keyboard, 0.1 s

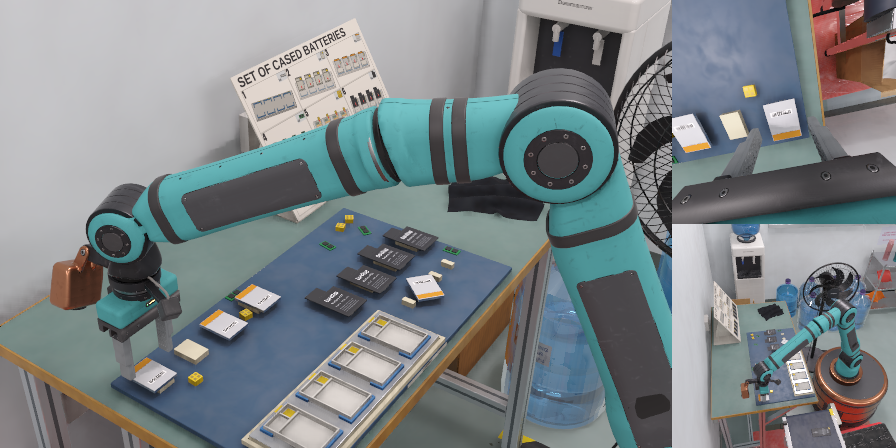R -268 802 927, 0 100 0, -56 0 -83, 63. Camera 863, 0 53 85, 100 0 0

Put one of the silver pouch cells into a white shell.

> f5 w1 x7
